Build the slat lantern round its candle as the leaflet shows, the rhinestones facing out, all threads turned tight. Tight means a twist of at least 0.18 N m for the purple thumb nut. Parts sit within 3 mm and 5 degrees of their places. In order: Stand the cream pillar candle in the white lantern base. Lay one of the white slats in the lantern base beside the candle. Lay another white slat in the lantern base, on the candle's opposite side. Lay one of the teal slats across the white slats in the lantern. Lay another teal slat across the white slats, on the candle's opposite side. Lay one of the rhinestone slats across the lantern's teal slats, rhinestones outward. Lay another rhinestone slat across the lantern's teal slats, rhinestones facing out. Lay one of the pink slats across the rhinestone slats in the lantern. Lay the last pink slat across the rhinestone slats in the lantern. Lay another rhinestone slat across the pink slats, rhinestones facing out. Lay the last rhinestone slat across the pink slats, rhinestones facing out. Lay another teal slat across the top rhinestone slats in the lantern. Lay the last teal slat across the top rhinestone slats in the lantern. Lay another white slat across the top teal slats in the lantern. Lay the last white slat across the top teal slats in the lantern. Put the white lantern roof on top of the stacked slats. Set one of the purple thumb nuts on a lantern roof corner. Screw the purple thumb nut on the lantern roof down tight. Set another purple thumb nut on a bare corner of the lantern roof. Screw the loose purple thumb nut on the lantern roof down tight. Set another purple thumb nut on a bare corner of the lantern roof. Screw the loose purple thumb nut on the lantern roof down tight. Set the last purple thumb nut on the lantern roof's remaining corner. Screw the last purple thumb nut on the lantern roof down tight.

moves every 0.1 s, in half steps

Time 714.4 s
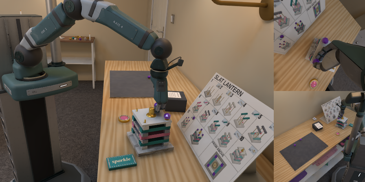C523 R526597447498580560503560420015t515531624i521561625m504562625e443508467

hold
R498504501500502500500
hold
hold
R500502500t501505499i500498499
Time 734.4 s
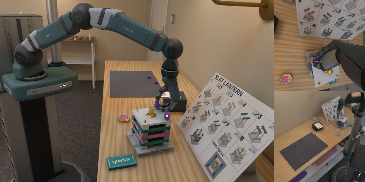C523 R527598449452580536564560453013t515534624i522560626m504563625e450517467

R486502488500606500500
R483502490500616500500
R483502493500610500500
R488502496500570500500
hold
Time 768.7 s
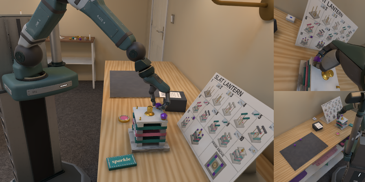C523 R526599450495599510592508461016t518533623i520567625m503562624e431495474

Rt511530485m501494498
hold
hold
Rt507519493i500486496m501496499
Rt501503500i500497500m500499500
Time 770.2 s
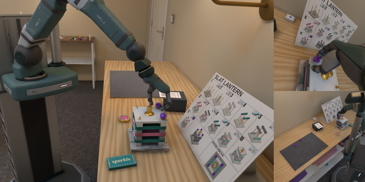C523 R525599450495599510592509461036t516521624i521572626m504573626e431495474

R516460526500494500500i500502500
R533472557500486500500
R550496587498480501500
R556514610498476501500
R554520621499474498500
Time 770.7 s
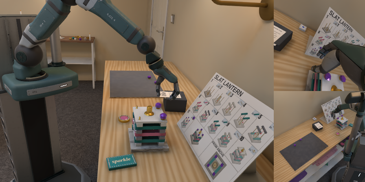C523 R537596470493599508597509477040t515519625i521574626m504575625e434497480

R551522626499474498500
R547522631499474498500
R541522633499474498500
R535520635499474498500
R527520635499474498500
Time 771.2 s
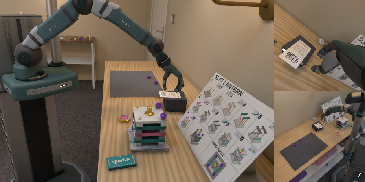C523 R548602505492600504600508501040t515519625i521574626m504575625e444505492

R521522637499476498500
R515522639499476498500
R510520638499476498500
R503520638499476498500
R497520637499476498500
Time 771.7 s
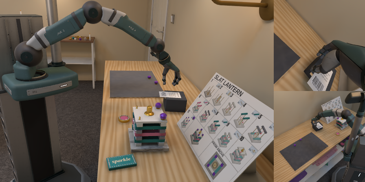C523 R551608541492600500597508524040t515519625i521574626m504575625e450516507

R491520636499478498500
R485520638499478498500
R480518637499478498500
R475518633499478498500
R472518626499478498500
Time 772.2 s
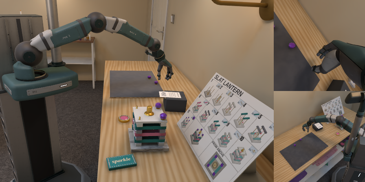C523 R546613577493600497590508544040t515519625i521574626m504575625e451528523

R469518618500480497500
R470516602500484497500
R473516586500486500500
R480522561500490500500
R485528538502494499500
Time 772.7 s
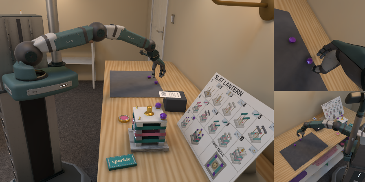C523 R540618599494600496583507555040t515519625i521574626m504575625e450541534

R493518517
hold
R500500500500500500500
hold
hold
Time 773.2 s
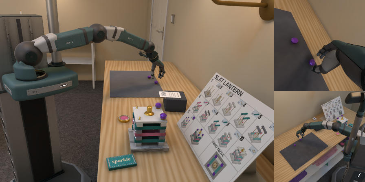C523 R539620601494600496583507556040t515519625i521574626m504575625e450543535

R498522501
R500542503
R500546503
R498534501
R497520500
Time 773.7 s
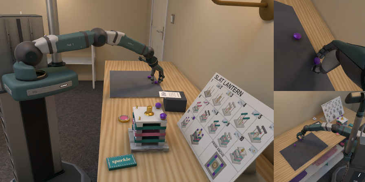C523 R539629601494600496583507556040t515519625i521574626m504575625e450548536

R500506500
hold
hold
Rt500507500i500494500m500495500
hold
Rt500507500i500494500m500495500
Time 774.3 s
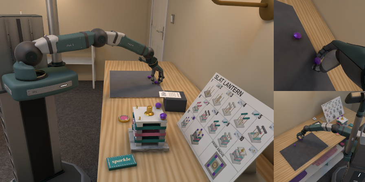C523 R539630601494600496583507556030t515525625i521569626m504570625e451549536

Rt500506500i500494500m500495500
Rt500505500i500494500m500495500
Rt500505500i500494500m500495500
Rt500501500i500499500m500495500
Rt500500499m500494499
